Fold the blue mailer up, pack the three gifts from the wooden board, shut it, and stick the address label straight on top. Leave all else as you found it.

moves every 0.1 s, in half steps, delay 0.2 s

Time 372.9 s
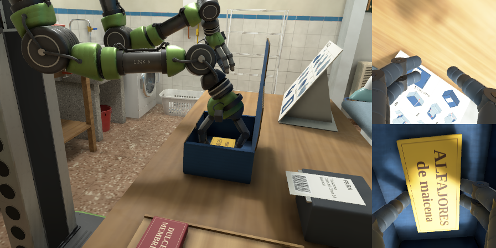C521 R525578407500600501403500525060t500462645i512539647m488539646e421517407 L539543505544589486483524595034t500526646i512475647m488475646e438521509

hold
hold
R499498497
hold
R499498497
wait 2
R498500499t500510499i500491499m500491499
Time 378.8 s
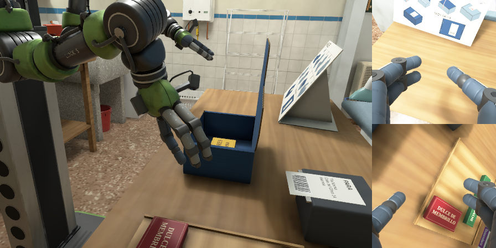C521 R501555349545584470526455414078t500452645i512547647m488547646e409520394 L522533516584553497496501400034t500526646i512475647m488475646e397521505

R477510434560608539500
R476510432550612537500
R474512436533618524500
R473512439517624511500
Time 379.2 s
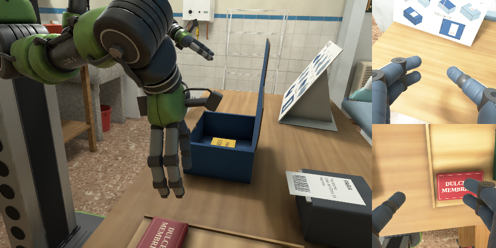C521 R497558338513599489468494405078t500452645i512547647m488547646e418515382 L522533516584553497496501400034t500526646i512475647m488475646e397521505

R473512444504628502500
R473510444498630499500
R473512444498632499500
R476512447498624499500
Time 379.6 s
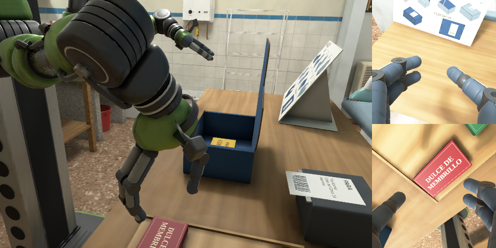C521 R492560327499600502412500452078t500452645i512547647m488547646e417515378 L522533516584553497496501400034t500526646i512475647m488475646e397521505

R485508463496586498500
R492502482
R495498496496512500500
hold
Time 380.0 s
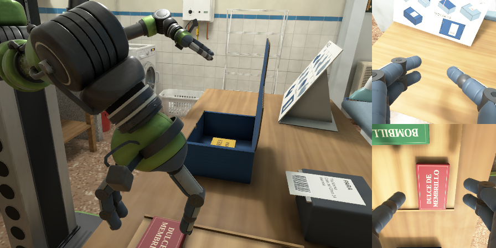C521 R489562318501600503403500523078t500452645i512547647m488547646e412517382 L522533516584553497496501400034t500526646i512475647m488475646e397521505

hold
hold
hold
R498498504 L499500502
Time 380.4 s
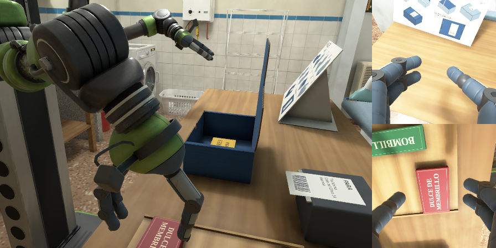C521 R488562317501600501404500528078t500452645i512547647m488547646e411518383 L522533516584553497496501400034t500526646i512475647m488475646e397521505

L498500504
hold
hold
hold
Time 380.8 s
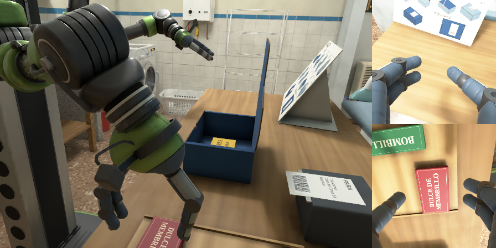C521 R488562317500600501404500528078t500452645i512547647m488547646e411518383 L522534516584553497496501400034t500526646i512475647m488475646e397521505

R509532530
R519564553498500499500
R518576551
R508562527t500503500i500496500m500496500
